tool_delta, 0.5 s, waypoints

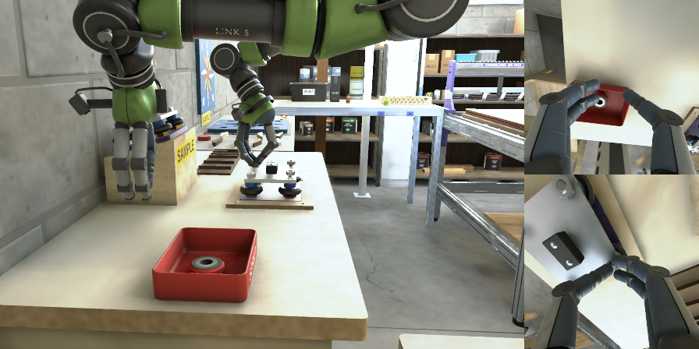R -14 220 1044, 0 100 1, -88 0 48, 0, tips 0 -7 141, 12 9 145, -12 9 145. L -169 165 612, 0 100 0, 0 0 100, 32, tips 0 25 145, 12 -25 146, -12 -25 147. Base. Camera 291, 0 24 97, 100 0 0

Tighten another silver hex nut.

R501499506501500576500t500519489i500481490m500482491 L501500500500500500500t500500500i500500500m500500500 B500500500
